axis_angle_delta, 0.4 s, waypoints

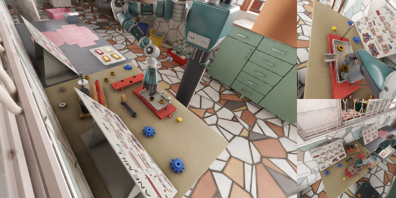R 390 -39 36, 0 0 -100, 71 71 0, 24, tips 15 26 125, 24 63 126, 6 66 126, -10 42 56, -22 41 51. Base. Camera 905 317 592, -58 -41 -71, -67 74 11

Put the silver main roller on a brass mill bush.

position: 0.0 0.0 1.6; gripper: 3.2; thumb: 0.0 -0.3 0.0; index: 0.0 0.9 0.0; middle: 0.0 0.3 0.0; ring: 0.0 -0.2 0.8; little: 0.1 -0.2 0.6
base: 0.0 0.0 0.0
